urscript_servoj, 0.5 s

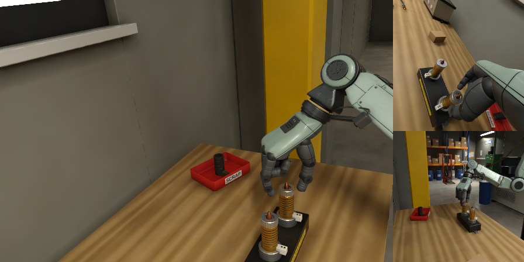R joints 36 11 106 34 -98 -57, 526 -179 138, 0 -1 -100, 86 51 0, 30, tips 19 23 149, 19 90 150, 8 52 89, -13 48 79. Torso joints 787. Base. Camera 403 431 553, 44 -81 -39, -90 -43 -11
servoj([0.6309, 0.1834, 1.8543, 0.5864, -1.7132, -0.9874])
rq_move(190)
set_thumb([0.019, 0.023, 0.149])
set_index([0.019, 0.090, 0.150])
set_middle([0.008, 0.052, 0.089])
set_ring([-0.013, 0.048, 0.079])
set_torso([0.787])
set_base([0.000, 0.000, 0.0000])

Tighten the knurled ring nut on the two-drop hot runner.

servoj([0.6361, 0.3262, 1.6503, 0.6997, -1.9421, -1.3903])
set_middle([0.008, 0.053, 0.089])
set_ring([-0.013, 0.049, 0.079])
